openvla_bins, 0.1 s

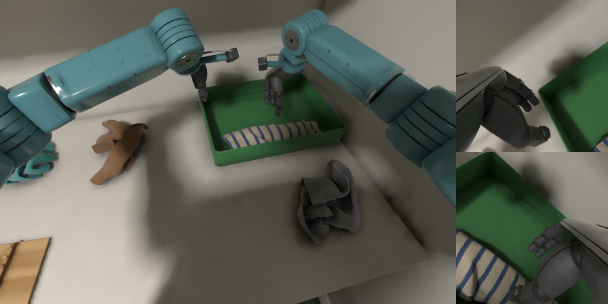R 130 -134 631, 4 81 58, -15 -57 81, 62, tips 15 8 125, 21 85 125, 4 85 125. L -66 -163 571, 14 52 84, 25 80 -54, 37, tips 15 -21 124, 21 -73 125, 4 -73 125. Base. Head 0 52. Camera 519, 0 -62 -78

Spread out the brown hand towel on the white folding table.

126 124 126 133 124 126 147 128 132 128 128 125 128 128 127 128 128 128 128 128 128 128 100 128 128 128 128 128 128 128 128 128 128 128 128 128 128
